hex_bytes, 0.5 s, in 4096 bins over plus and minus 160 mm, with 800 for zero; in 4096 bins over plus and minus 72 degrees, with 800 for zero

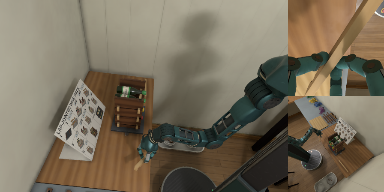R 101 915 425, -7 95 -31, 82 -12 -56, 6, tips 0 -21 152, 6 3 148, -5 3 150. Base. Camera 1026, 7 71 70, 100 -10 0

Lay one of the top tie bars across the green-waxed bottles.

85B6F76047C35E4B86D3F8007FE7E58198008027F37F3801800800800
